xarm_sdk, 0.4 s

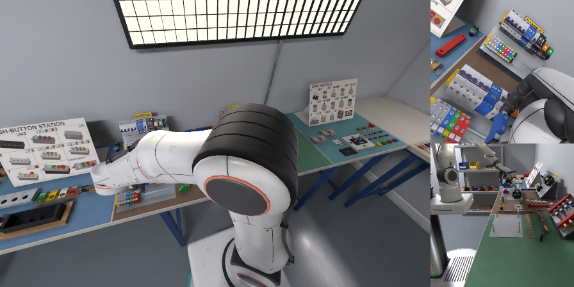R 470 325 967, 1 -2 -100, 99 -11 1, 31, tips 21 31 176, 22 103 178, 9 64 89, -15 61 79, -31 59 72. Base. Head -19 45. Camera 18 132 1587, 67 -23 -71, -32 -95 0
arm.set_servo_cartesian([470.3, 325.1, 967.4, 179.4, 0.8, 83.4])
arm.set_gripper_position(195)
arm.move_thumb(21.2, 31.3, 176.5)
arm.move_index(21.5, 103.5, 177.7)
arm.move_middle(9.5, 64.3, 88.9)
arm.move_ring(-14.7, 60.8, 79.3)
arm.move_little(-31.2, 59.4, 71.9)
base.move(0.0, 0.0, 0.0)
head.move(-18.9, 44.9)

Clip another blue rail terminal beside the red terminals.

arm.set_servo_cartesian([465.2, 338.3, 932.6, 179.9, 0.0, 86.4])
arm.set_gripper_position(99)
arm.move_thumb(22.5, 41.9, 174.7)
arm.move_index(22.7, 92.8, 175.9)
arm.move_middle(9.5, 64.3, 88.8)
arm.move_ring(-15.1, 61.3, 79.0)
arm.move_little(-30.2, 58.8, 72.7)
base.move(-0.1, 0.0, 0.0)
head.move(-18.7, 44.9)
